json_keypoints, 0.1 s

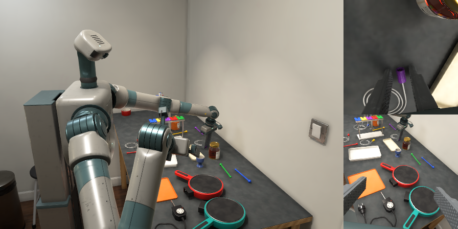R 368 -262 419, 34 77 -54, 91 -42 -2, 128. L 691 560 16, -11 14 -98, -77 -63 0, 32. Base. Camera 241 -1071 836, 12 93 -33, 99 -13 0
{"right": {"points": [327.5, -354.7, 484.4, 301.1, -231.5, 421.1, 435.5, -293.2, 417.9]}, "left": {"points": [704.9, 543.8, 134.3, 671.4, 544.1, 16.2, 711.3, 576.8, 16.2]}, "base": [0.0, 0.0, 0.000]}

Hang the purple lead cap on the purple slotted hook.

{"right": {"points": [327.4, -354.7, 484.3, 301.0, -231.5, 421.0, 435.5, -293.2, 417.9]}, "left": {"points": [705.4, 543.4, 134.1, 681.2, 551.2, 16.0, 702.6, 568.7, 16.0]}}
